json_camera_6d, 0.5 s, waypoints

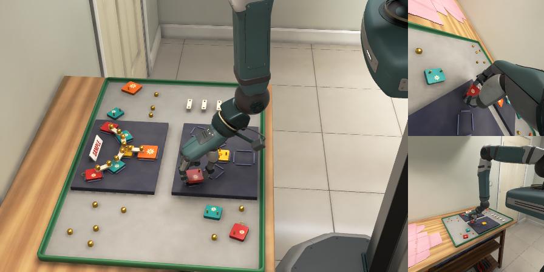R -20 93 1252, -10 72 69, -94 15 -30, 20, tips 15 22 125, 15 70 126, 6 44 65. Base. Camera 945, -1 -75 -66
{"arm": {"position": [-0.020, 0.093, 1.252], "rotation": [0.322, 0.676, -0.663, -0.941, 0.152, -0.301], "gripper": 0.020, "thumb": [0.015, 0.022, 0.125], "index": [0.015, 0.070, 0.126], "middle": [0.006, 0.044, 0.065]}, "base": [0.000, 0.000, 0.000]}

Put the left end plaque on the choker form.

{"arm": {"position": [-0.018, 0.098, 1.260], "rotation": [0.316, 0.678, -0.663, -0.943, 0.150, -0.296], "gripper": 0.006, "thumb": [0.016, 0.027, 0.124], "index": [0.016, 0.065, 0.125], "middle": [0.006, 0.044, 0.068]}, "base": [0.000, 0.000, 0.000]}
